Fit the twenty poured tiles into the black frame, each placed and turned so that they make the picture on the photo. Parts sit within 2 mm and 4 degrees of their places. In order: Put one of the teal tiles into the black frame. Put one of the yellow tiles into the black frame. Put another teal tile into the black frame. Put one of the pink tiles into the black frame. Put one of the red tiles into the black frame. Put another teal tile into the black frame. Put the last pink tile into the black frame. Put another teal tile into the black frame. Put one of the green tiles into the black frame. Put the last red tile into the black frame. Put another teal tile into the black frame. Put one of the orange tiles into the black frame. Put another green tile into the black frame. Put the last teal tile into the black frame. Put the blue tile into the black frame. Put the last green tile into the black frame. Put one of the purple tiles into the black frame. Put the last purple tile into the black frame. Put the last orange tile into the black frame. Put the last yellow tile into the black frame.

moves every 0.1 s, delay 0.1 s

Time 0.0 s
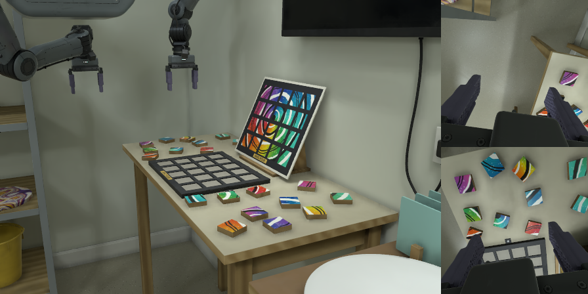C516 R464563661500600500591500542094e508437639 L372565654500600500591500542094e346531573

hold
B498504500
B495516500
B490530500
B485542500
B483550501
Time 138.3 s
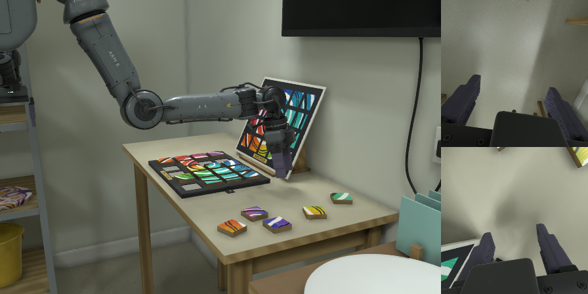C516 R554608529523597492468500405062e456554506 L335583581500600500591500543094e309549500

R550501468498484490500e524486489
R545502477498487491500e526483489
R536502485499490493500
R525501493500494495500
R514501497500497497500
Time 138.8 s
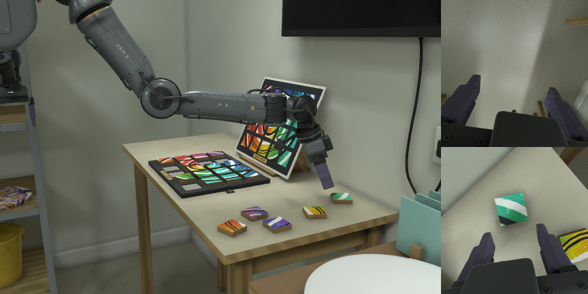C516 R578609515538592497493500400062e469546502 L335583581500600500591500542094e309549500

R505501499500499498500
hold
hold
hold
R506510501
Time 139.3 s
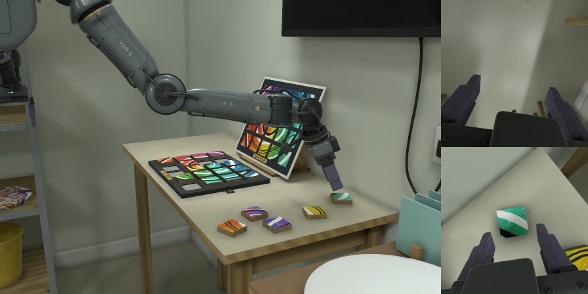C516 R580609515541591498495500400062e470546502 L335583581500600500591500543094e309549500

R510521502
R510520502500499500500
R507515500500499500482
R504510499
hold
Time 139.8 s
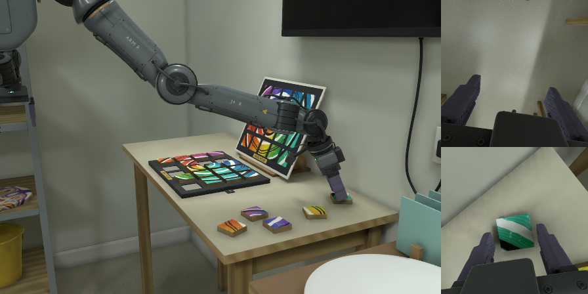C516 R585618515541591498496500400062e478538505 L335583581500600500591500543094e309549500

R500501500
hold
hold
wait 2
R500500501500500500495
hold
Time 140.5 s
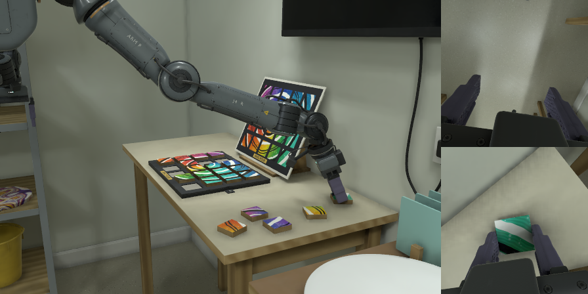C516 R585619515541591498496500400049e478538505 L335583581500600500591500543094e309549500

hold
hold
R501490500
R499480499
R491480497500501500500
R480484495500502500500
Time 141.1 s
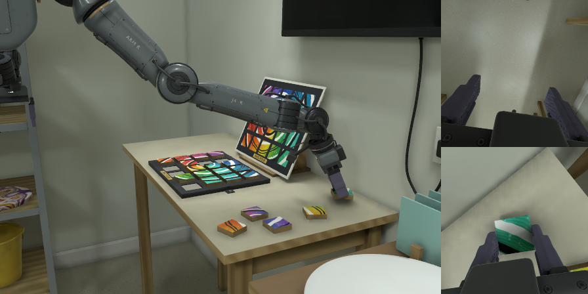C516 R585614516541591498496500400049e476540504 L335583581500600500591500543094e309549500

R466489493500504500500
R455494492500506500500
R445497492500508501500
R440498493500509501500
R439499496500510500500
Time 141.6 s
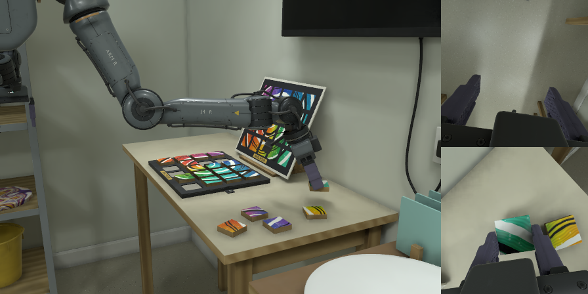C516 R564608512540591495486500401049e453555498 L335583581500600500591500543094e309549500

R438500499500512500500
R438500503500514501500
R439500506499516501500
R440500511499518500500
R441501515500519500500
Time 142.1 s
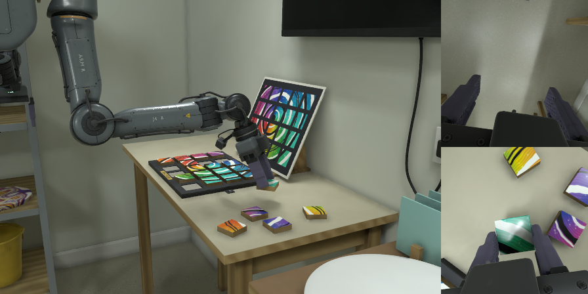C516 R530607512538591485463500407049e427560483 L335583581500600500591500543094e309549500

R441503520501521501500
R443503524501523501500
R445504529500525501500e543482486
R448504531499525501500
R456504531500524501500
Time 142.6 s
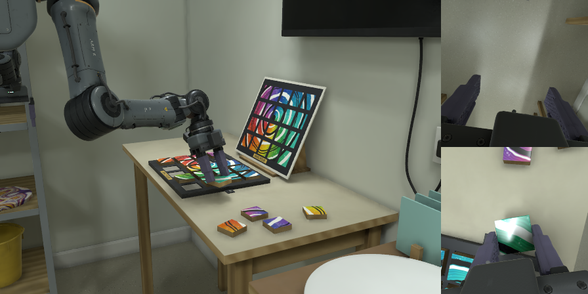C516 R498608523529591472429501430049e440549463 L335583581500600500591500543094e309549500

R466503529500521501500
R477502522500515501500
R486501513500509500500
R493501506500505500500
hold
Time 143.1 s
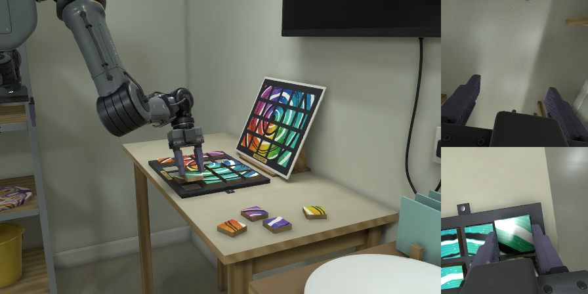C516 R481609536518591464410500457049e451550472 L335583581500600500591500543094e309549500

hold
hold
R501507499
R501514499
R500514500
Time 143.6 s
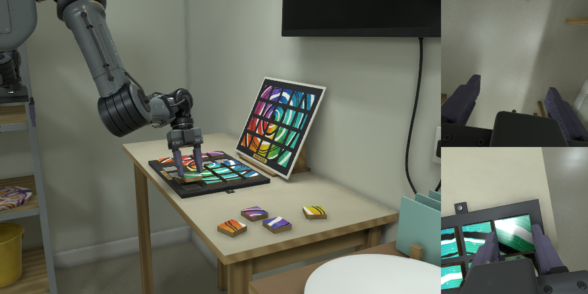C516 R481611537517591463409500458049e450551474 L335583581500600500591500543094e309549500

R500511500
R500509500
R500507500
hold
R500501500
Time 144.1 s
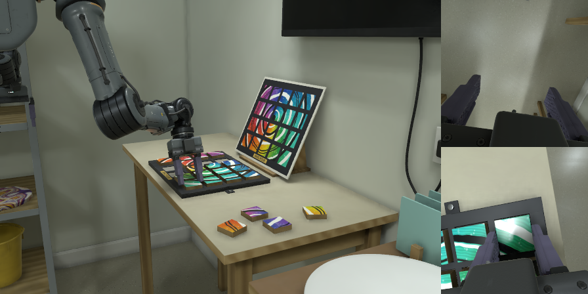C516 R481616537517591463409500458049e448552475 L335583581500600500591500543094e309549500

hold
hold
R500500500
hold
hold
hold
R500500500500500500510
R500500500500500500505
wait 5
